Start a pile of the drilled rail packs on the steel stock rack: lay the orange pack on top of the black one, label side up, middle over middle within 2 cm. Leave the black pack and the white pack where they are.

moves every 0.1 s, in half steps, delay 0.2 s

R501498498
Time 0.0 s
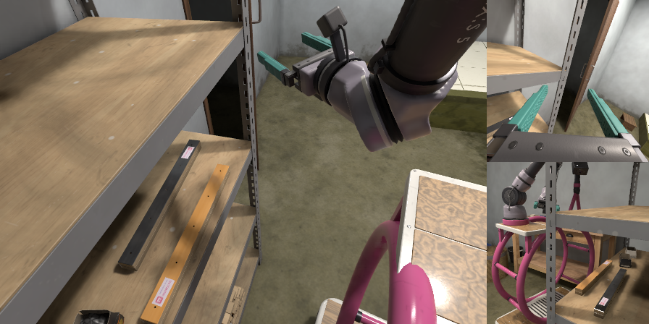C545 R510556374463507593591484538080e538464273

hold
R502502501499502502500
R503510503499502504500
R502518505498504506500e487512518
R505526510497506507500e486516527
R506534513496508511500e479522533
R510544514493510512500e475528538
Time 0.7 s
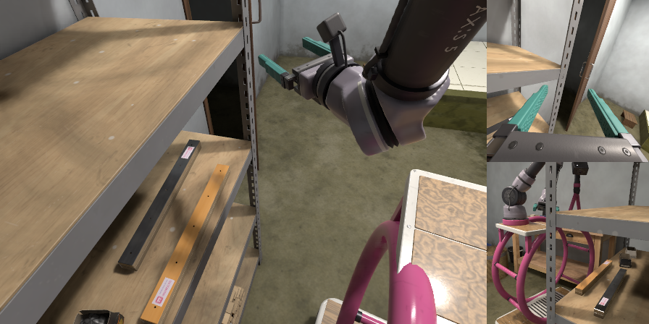C545 R511559376465507594593489535080e535466276

R516554515492512514500e474532546
R520562516491516518500e473538554
R523570517490518520500e474544563
R530580516487520523500e477548572
R537588514486524525500e480552580
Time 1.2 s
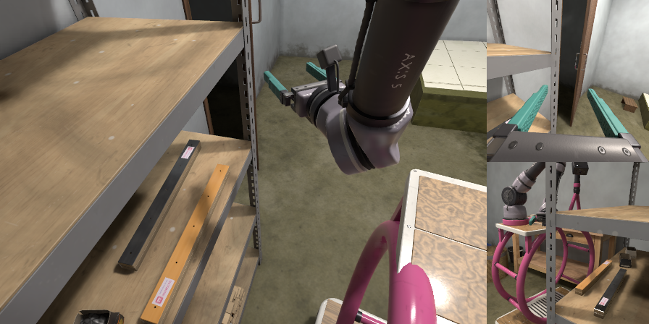C545 R515576381477510597597507522080e528476289

R545596511486528527500e486558589
R551602507485530528500e491562597
R558608500484534530500e501566603
R563608492484538530500e511568607
R566608484483542532500e520570610
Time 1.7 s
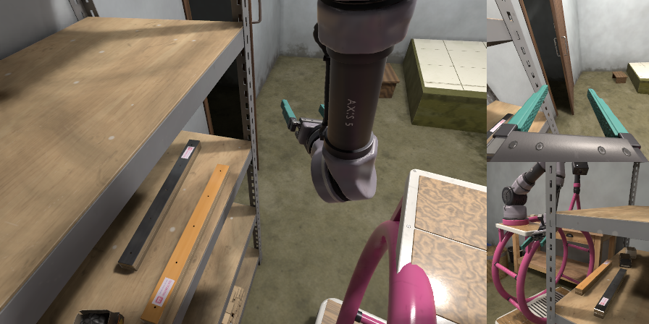C545 R527600383497519598595530497080e525491312

R569608475483544532500e532574613
R568604466485548533500e543576613
R566598456485552533500e554576610
R560590450485554533500e565576606
R554580443486556531500e573574600
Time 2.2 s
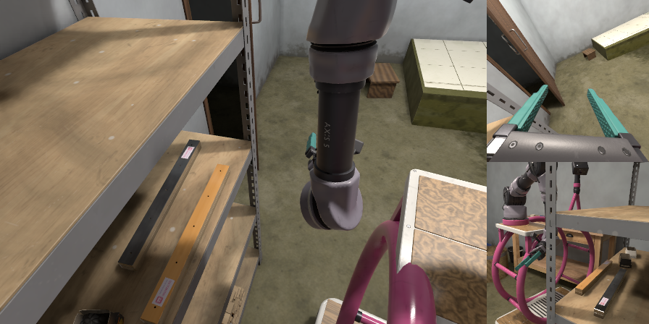C545 R544627376529535589573552456080e533511340

R546570440487558529500e582574595
R537558441487560527500e587572587
R529548440488560525500e592570578
R519536443489560524500e594568568
R511524449488558521500e596564558
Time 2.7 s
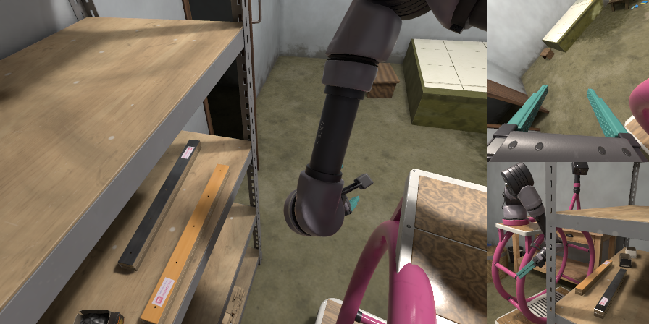C545 R555645361557555561525559423080e554530363

R506514455488556519500e593560548
R502508460489552517500e589556540
R497502469491548514500e584554532
R495496474491544512500e578548525
R493492480491542512500e572542519
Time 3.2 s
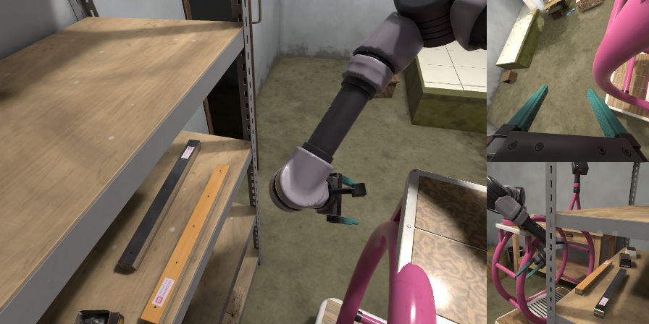C545 R555649350568571520472550418080e577545375

R492488486492536510500e563534513
R495488492495530509500e554530510
R496490494495524507500e545524506
R496492494496518505500e533520504
R497492497497512503500e521512501
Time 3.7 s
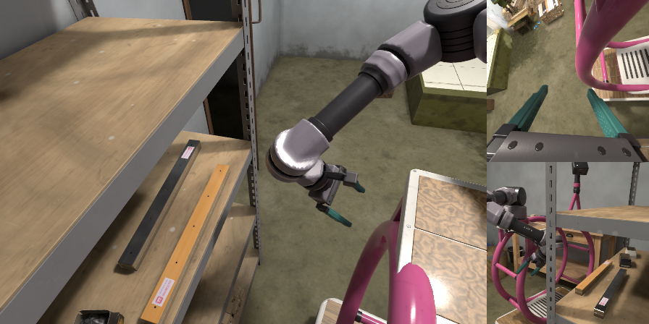C545 R554647347565576498448542426080e593553379

R499494497497508501500e510506502
Re504504500
hold
hold
hold
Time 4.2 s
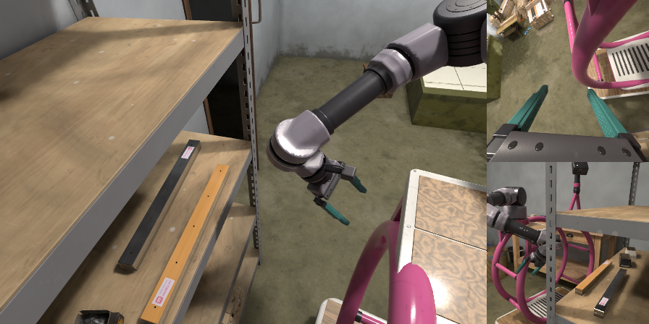C545 R554646347564577492443540429080e596555379

hold
hold
R500496496
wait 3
R489496494499504502490
R478494490497508501500
R465492485495512502500
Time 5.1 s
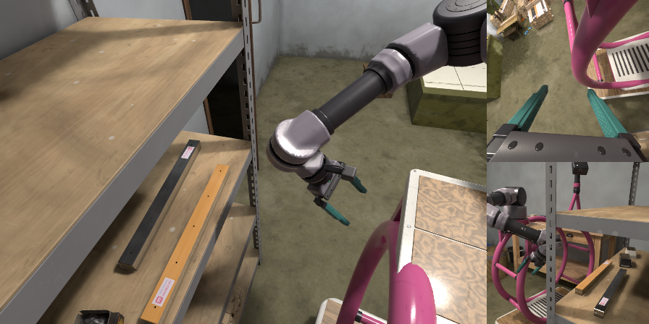C545 R553646347563577492443540429080e596555379

R454490480494516504500
R437486474492522505500e476510495
R420484468489528507500e471516493
R411482464488532508500e467516492
R404482459488534510500e465516491
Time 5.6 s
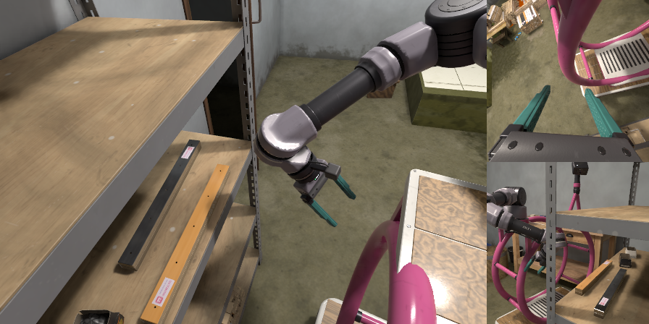C545 R541643342559578479431534436070e589556378

R402482459486536510500e468518490
R402480461486536510500e468522488
R403480463486536510500e470524489
R402480461486536510500e471526487
R403480463486534510500e473526487
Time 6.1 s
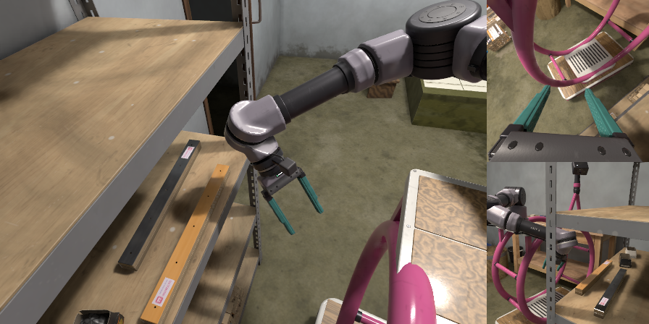C545 R516639332542578454412522457070e580561375

R401480462488534510500e472528485
R400482464488536510500
R399480462486536510500
R400480464486536510500
R400480464488536510500
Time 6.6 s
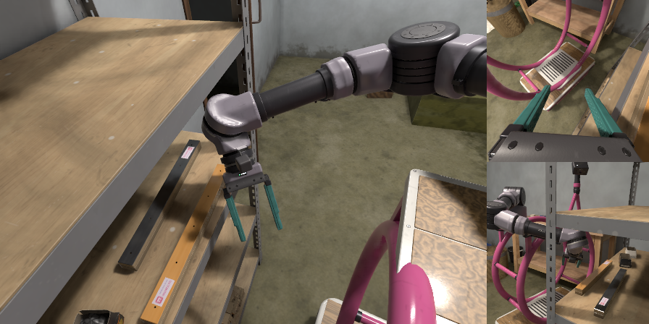C545 R490634323519574435402511484070e572567371

R403482468488534510500e477532481
R406482466488532510500e477534481
R415484470488530508500
R426484474491528507500
R445488481492522505500
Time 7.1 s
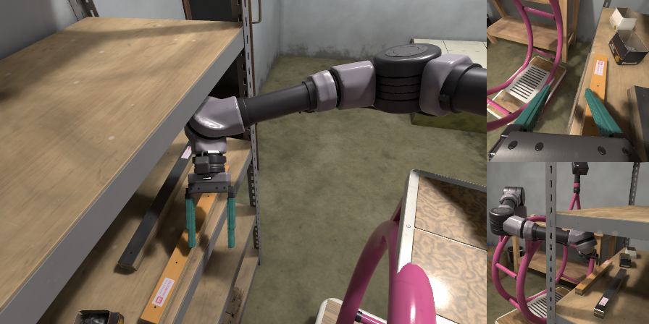C545 R463629314490565424401503515070e565574366

R458490486494516504500
R470494489497512503500
R476494491497508503500
R488496493
R495496496499502502500
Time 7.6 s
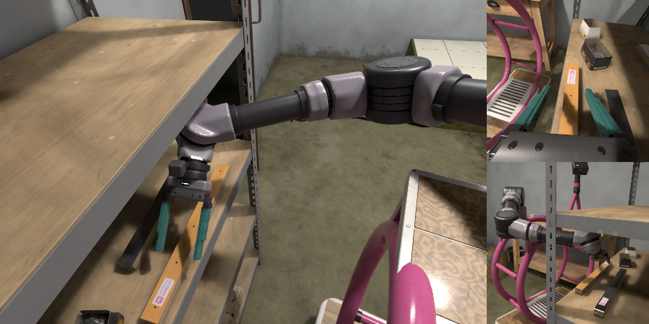C545 R453627311478561423404501528070e563577364

hold
hold
R502506501503500499500
R503516503504500500500
R503532508507500498500
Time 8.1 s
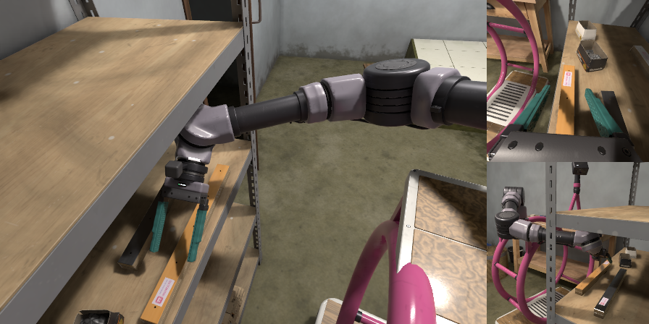C545 R452627311477560423404500529070e562577364

R504546512511500498500
R503548514512500496500
R504542512510500497500
R503530508507500498500
R503518503507500498500
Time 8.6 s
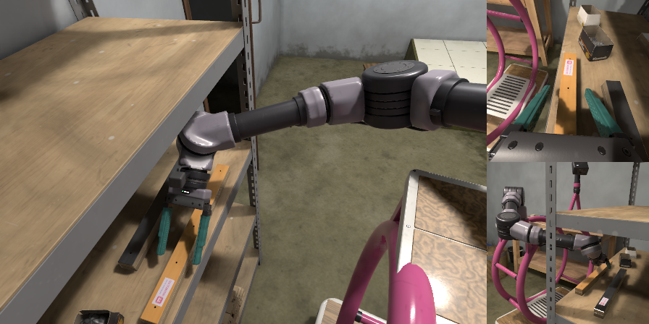C545 R452637314478566428404500529070e562578363

R502506501504500500500
hold
hold
hold
R501498498500500500460
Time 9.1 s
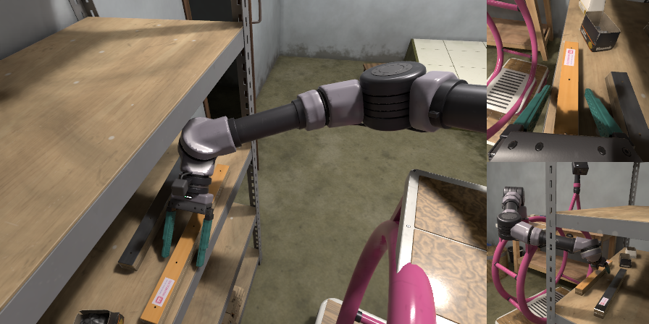C545 R453641315479568430404500529070e561578363

R501498498500500500460
R501498498500500500460
hold
R500498500500500500460
R500498500500500500463
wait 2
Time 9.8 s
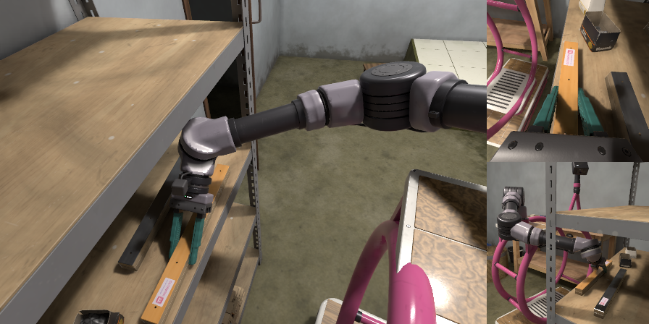C545 R453641315479568430404500529036e561578363

R501494498
R501484498
R501470498e504490506
R501454498e505480510
R501450498
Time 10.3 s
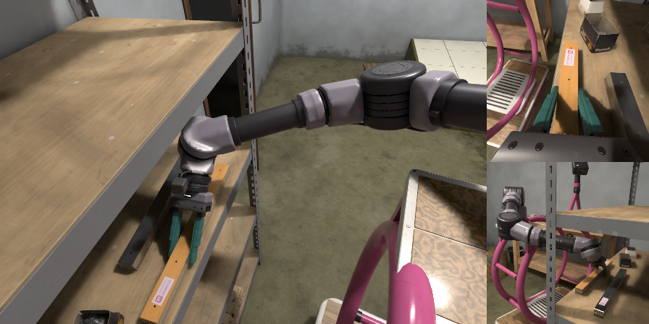C545 R453638315478568430404500529036e562578363

R501458498
R501476498
R501488498
hold
hold
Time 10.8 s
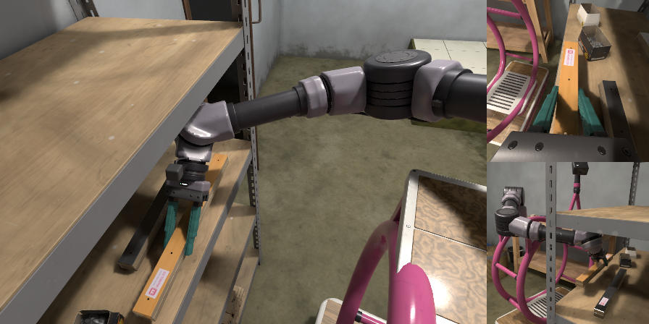C545 R452631315478568430404500529036e562573365

hold
R498498506
R491498514502500501500
R480496529504500501500
R469496542
R458496559504498501500
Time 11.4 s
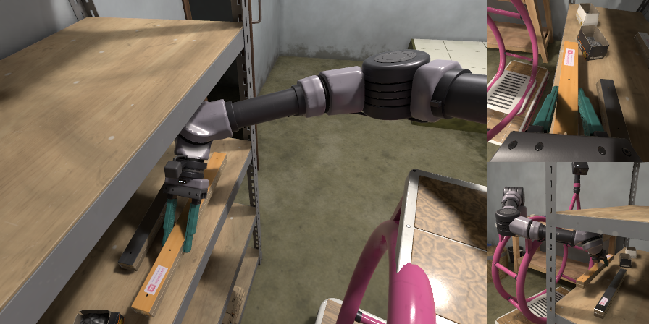C545 R450631318478568430404499529036e560573364

R450498571503498503500
R447496572
R451498567503500503500
R460498555
R468498544504500501500
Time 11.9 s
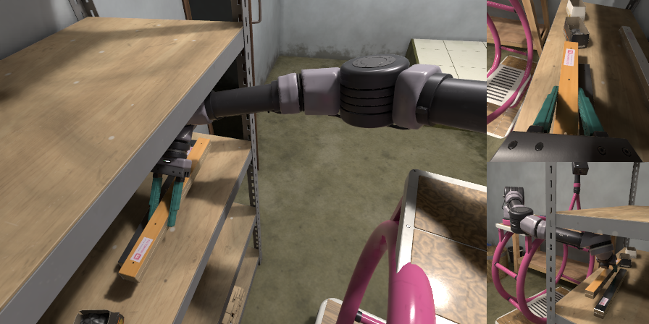C545 R438631335478568430404497527036e545571354

R477502532504500501500e445500447
R486506520504500501500
R494512511
R497508503
R501506498
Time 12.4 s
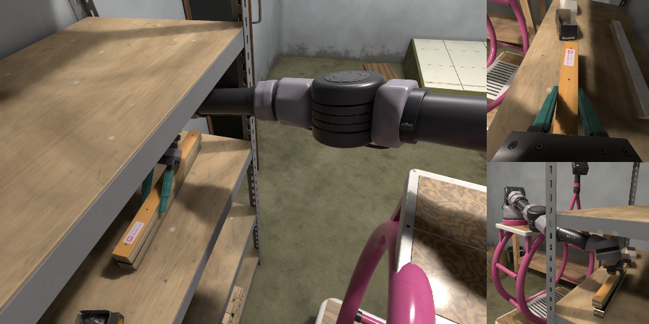C545 R433633343477569431404495527036e532570342

hold
hold
hold
R500500500502500501536
hold
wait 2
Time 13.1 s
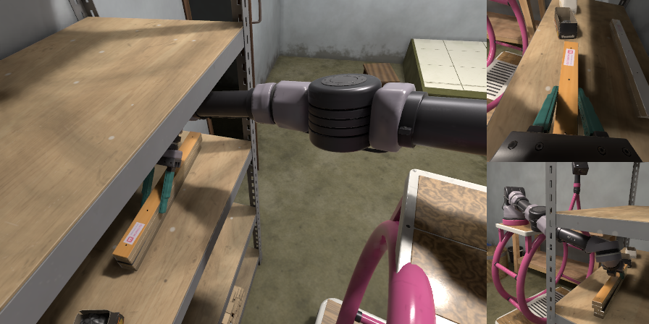C545 R433633343477568431404495527036e531571341

hold
hold
hold
hold
R500494496500500500500
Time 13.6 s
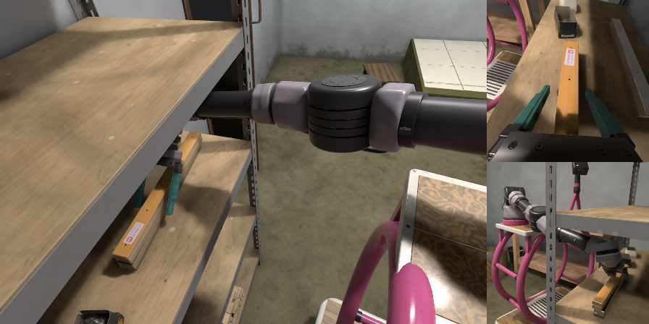C545 R433633343477569431404495527072e531571341

R498490493497500501500
R497480486490500503500
R495470479485500505500
R500460466480500507500e520520516
R513452456476500508500
R537458452478500507500
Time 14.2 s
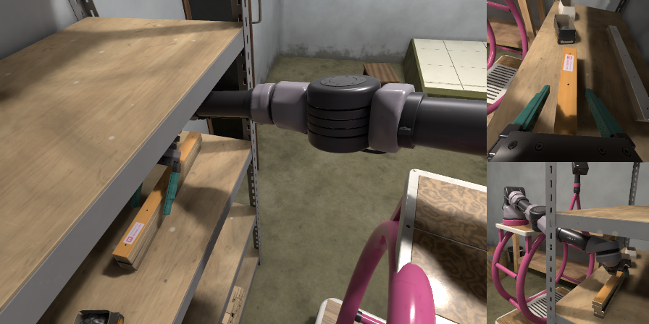C545 R432628339475561425404495528072e533572342

R565474454488500504500
R583488457495500502500
R591494458
R587498458
R575498466
